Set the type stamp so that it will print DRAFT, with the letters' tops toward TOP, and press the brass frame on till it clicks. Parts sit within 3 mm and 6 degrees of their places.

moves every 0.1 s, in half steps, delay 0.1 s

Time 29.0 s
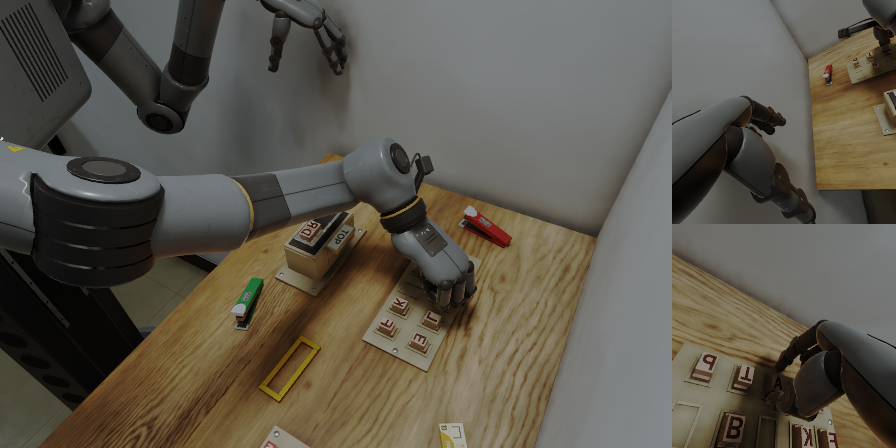C545 R534645349506600496566493425013t516526624i525567625m506544575r487540566e449567314 L483597440499600500401499512096t517513622i529394623m506393625r482393621e407620453

Rt500506500i499494500
Rt500505500i499494500
Rt501503499i500496499
Rt501508497i499492496m500500498r500500498
R500496500t502513496i499487495m500500497r500500497
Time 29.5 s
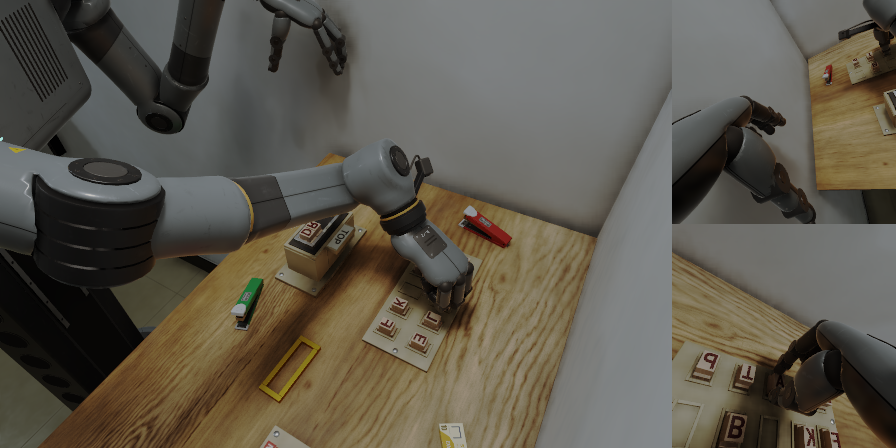C545 R534646349507600496566493425006t516530624i525562626m506544575r487540566e449567314 L482597440499600500401499512096t517513622i529394623m506393625r482393621e407620453

R498490501t502514496i499487495
R495478504m500500497r500500497
R488468508m500500497r500500497e502478487
R475460515502500501500m500500497e503470480
R459454524504500505500m500500497r500500497
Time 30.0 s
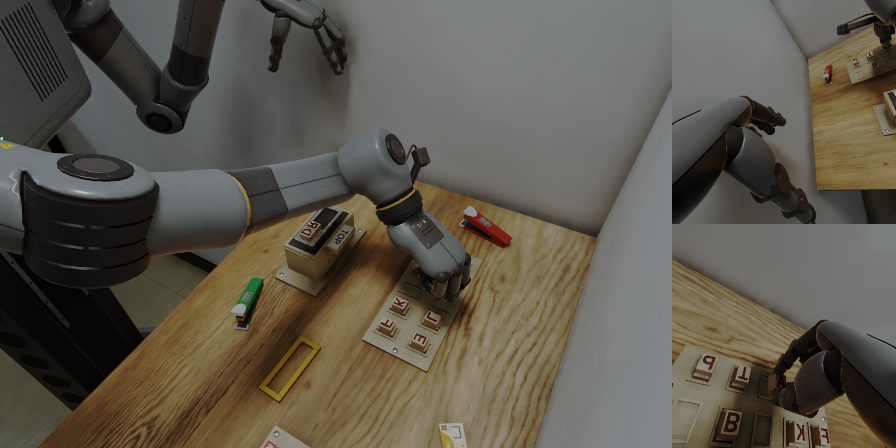C545 R532640350507600496566493425004t515531623i525561625m506544570r487540562e449565312 L483597440499600500401499512096t517513622i529394623m506393625r482393621e407620453

R440454536502502508500
R427456544502502508500m500500497r500501497
R419460550505500509500e501480487
R417462553505500509500t504513496m500500497r500501498e499482490
R417466551505502509500e502488499
